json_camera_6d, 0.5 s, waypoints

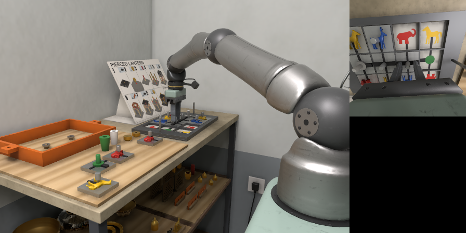R 3 5 1185, -2 97 23, -41 21 -89, 30. Base. Camera 328, 1 -97 -24
{"arm": {"position": [0.003, 0.005, 1.185], "rotation": [0.911, 0.111, -0.398, -0.412, 0.206, -0.887], "gripper": 0.030}, "base": [0.000, 0.000, 0.000]}

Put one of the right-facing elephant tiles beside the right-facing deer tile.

{"arm": {"position": [-0.008, -0.037, 1.144], "rotation": [0.911, 0.112, -0.398, -0.413, 0.206, -0.887], "gripper": 0.036}, "base": [0.000, 0.000, 0.000]}
